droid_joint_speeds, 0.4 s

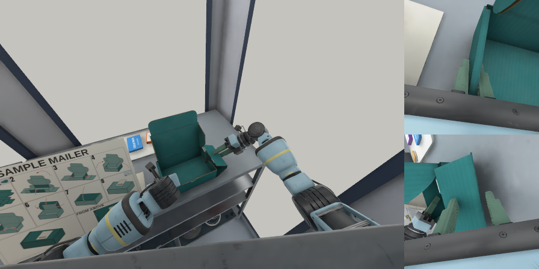R joints 47 18 -24 67 76 -83 1, 538 -125 66, 5 76 -65, 26 -63 -73, 46. L joints 31 21 -56 112 -9 -98 75, 434 135 34, 63 24 -74, 38 -93 2, 10. Torso joints 518. Base. Head -5 42. Camera 93 -7 599, 74 -6 -67, -9 -100 0

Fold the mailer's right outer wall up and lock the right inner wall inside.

[-0.02, 0.02, -0.10, 0.26, -0.18, 0.02, 0.23, 0.58, 0.00, 0.00, 0.00, 0.00, 0.00, 0.00, 0.00, 0.92, 0.000, 0.000, 0.000, 0.000, 0.00, 0.00]
